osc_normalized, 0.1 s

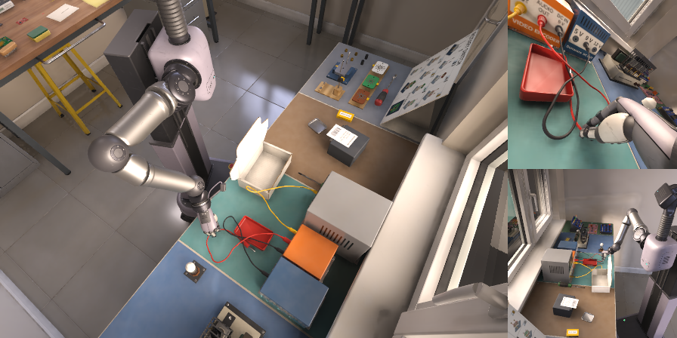R 227 -436 13, 17 6 -98, 37 -93 0, 0, tips 13 34 106, 15 42 105, 5 37 63, -9 34 56. Base. Camera 464 -732 1003, -14 49 -86, 98 21 -4

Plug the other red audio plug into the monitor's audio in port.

[-0.026, -0.031, 0.006, 0.001, 0.014, 0.042, 0.99, 0.000, 0.016, -0.005, 0.004, -0.024, -0.011, 0.000, 0.001, -0.014, 0.000, 0.000, -0.009, 0.000, 0.000, 0.000]
